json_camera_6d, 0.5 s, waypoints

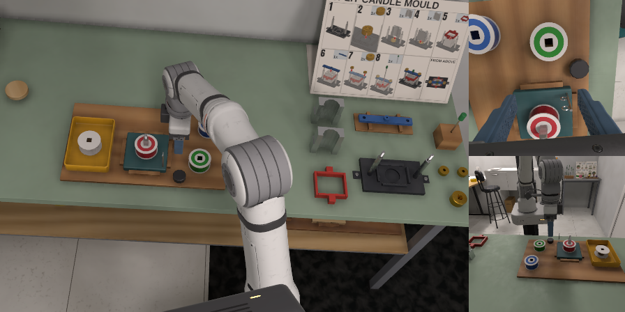R -135 -49 1364, -11 50 86, -1 86 -50, 69. Camera 2084, 11 -51 -85
{"arm": {"position": [-0.135, -0.049, 1.364], "rotation": [0.994, 0.060, 0.093, -0.005, 0.865, -0.503], "gripper": 0.069}}

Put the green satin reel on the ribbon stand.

{"arm": {"position": [-0.085, -0.013, 1.411], "rotation": [0.995, 0.049, 0.090, 0.003, 0.864, -0.504], "gripper": 0.069}}
